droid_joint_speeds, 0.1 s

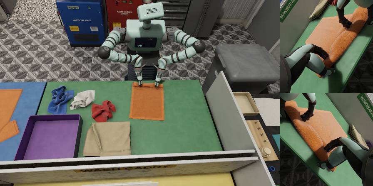R joints 109 47 -103 135 73 -91 146, 412 -57 823, -5 1 -100, 100 8 -5, 44, tips 13 11 104, 18 67 105, 3 68 105. L joints 115 55 -114 135 60 -69 126, 427 88 823, -6 1 -100, -95 30 6, 43, tips 12 -11 104, 18 -67 105, 3 -67 105. Torso joints 162. Base. Camera 1321 -165 1953, -58 7 -81, 6 100 5

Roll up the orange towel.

[0.00, -0.23, -0.20, 0.13, -0.21, -0.63, 0.62, 0.47, -0.001, 0.021, 0.000, 0.000, 0.000, 0.000, 0.000, 0.000, 0.000, -0.24, -0.10, -0.02, 0.23, -0.53, -0.75, 0.63, 0.48, 0.000, 0.000, 0.000, 0.000, 0.000, 0.000, 0.000, 0.013, 0.000, 0.000, 0.000, 0.000, 0.00]
